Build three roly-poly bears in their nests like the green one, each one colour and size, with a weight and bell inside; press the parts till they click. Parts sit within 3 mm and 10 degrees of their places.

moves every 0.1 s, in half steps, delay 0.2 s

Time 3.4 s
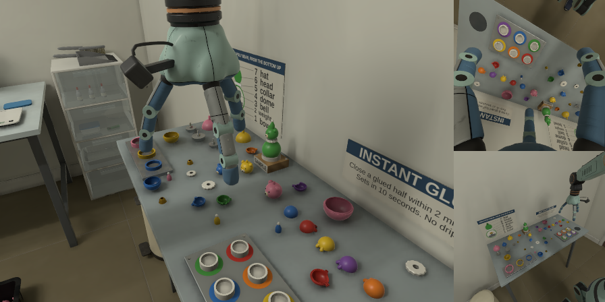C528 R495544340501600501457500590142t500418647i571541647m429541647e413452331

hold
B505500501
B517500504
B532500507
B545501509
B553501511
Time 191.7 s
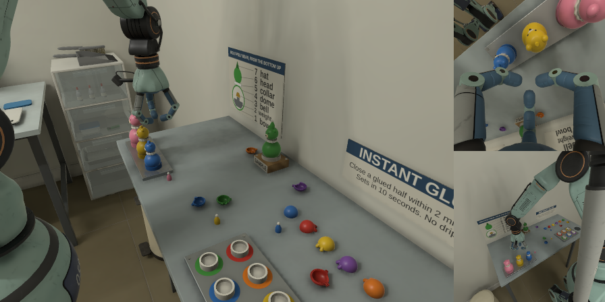C528 R454579436499600501560500580017t500481631i514508630m486508630e434456377

R571518428498512500500
R571520430500512500500
R571520430500514498500
R571518430498514498500
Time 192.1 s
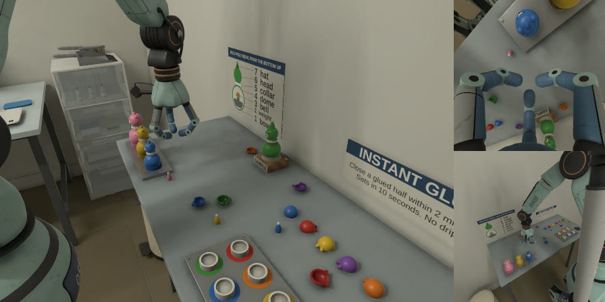C528 R468582423499600501566500575023t500480632i517510632m483509632e439456372

R571518430498512498500
R571518430500512498500
R571520428500512500500
R571520428498514500500
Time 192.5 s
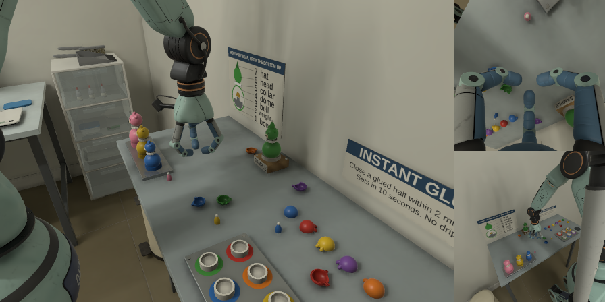C528 R486587405500600501574500568024t500479633i517510632m483510632e445457368

R571518430498514498500
R571518430500512498500
R571518430500512498500
R571520430500512498500
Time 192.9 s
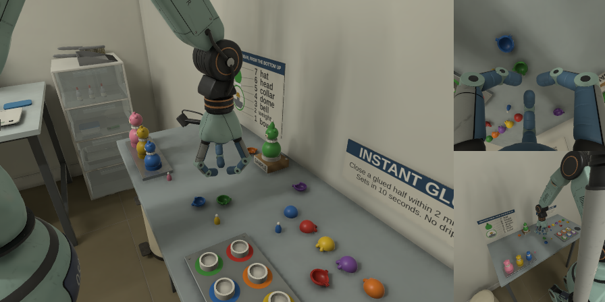C528 R500591391499600500579500561024t500479633i517510632m483510632e454460364

R571522430498512498500
R571524430498514500500
R562526439500512500500
R551526447500510498500
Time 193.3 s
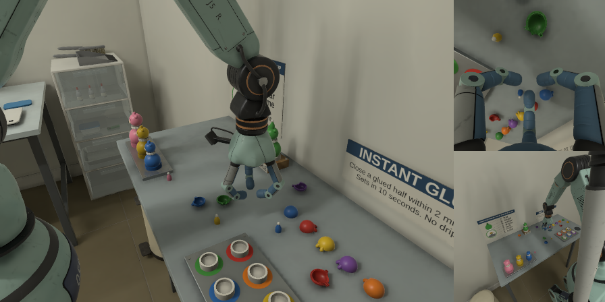C528 R518596374499600500586501552024t500479633i517510632m483510632e464466359

R537522463498506498500
R523516479498504498500
R511510490
hold
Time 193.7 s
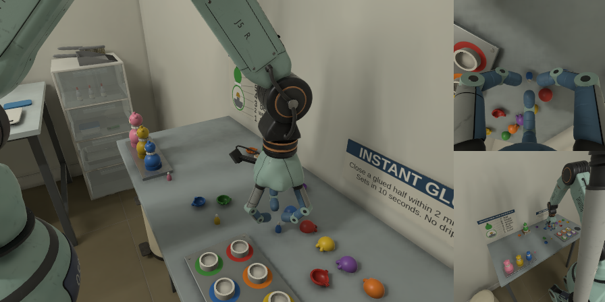C528 R525600367500600500588500548024t500479633i517510632m483510632e471471356

R500500500500500500500
hold
hold
R500506500
R500512502
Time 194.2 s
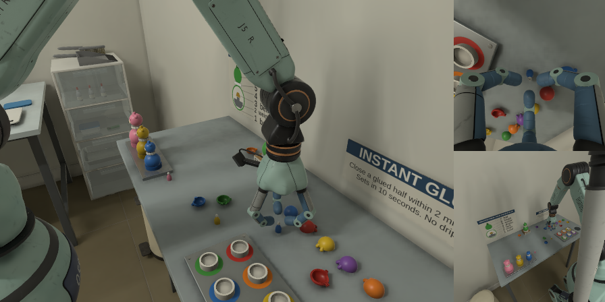C528 R525601367500600500588500548024t500479633i517510632m483510632e471471356

R500520502
R500524502t500501500
R500522500t500503498i497498498m503498498
R500516500t500503500i498498500m502499500
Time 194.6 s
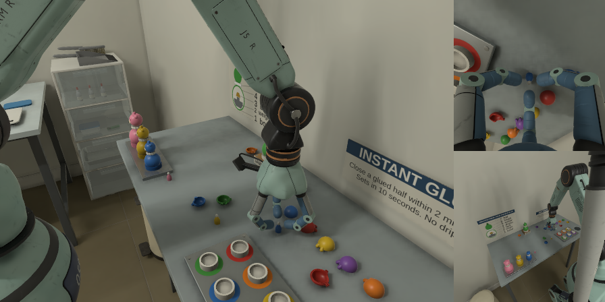C528 R525605367500600500588500548024t500480632i517510632m483510632e473473357

R500508500t500503499i496497498m504498498
Rt500506497i492496495m508496495
Rt500501500i498499500m502499500
Rt500502499i497498499m504498499
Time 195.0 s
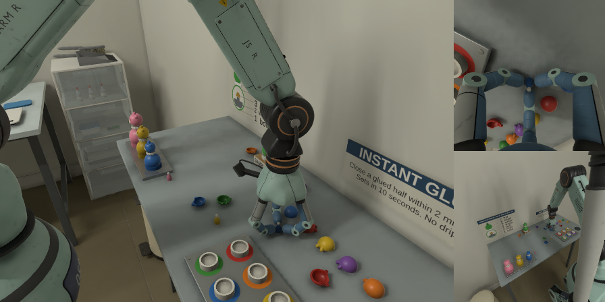C528 R525607367500600500588500548014t500484631i513507630m487507630e475475357

Rt500502503i500500504m500500504
Rt500503502i499499503m501499503
Rt500503501i498499502m502499502
Rt500505500i496498500m504498500
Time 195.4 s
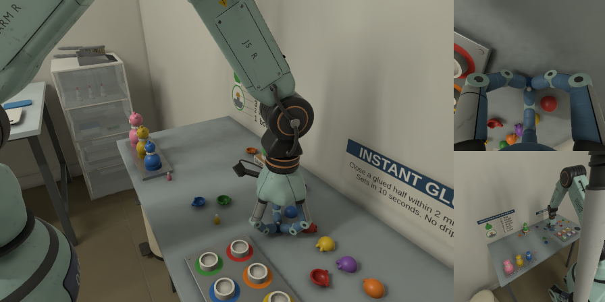C528 R525607367500600500588500548008t500487633i511506632m490506633e475475357

Rt500501499i498499498m502499498
Rt500504497i493496495m507496495
Rt500508493i489493490m511493490
Ri488493490m512493490
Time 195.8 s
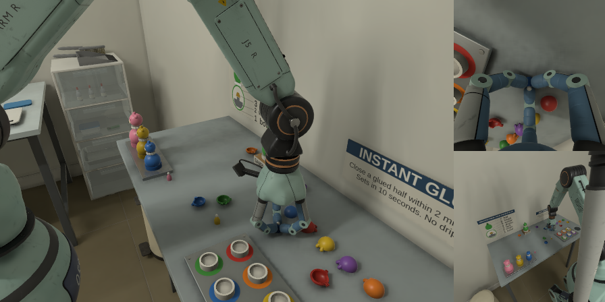C528 R525607367500600500588500548007t500488633i510506633m490506633e474474357

Rt500509494
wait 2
R500494500
R500484500
R498474502
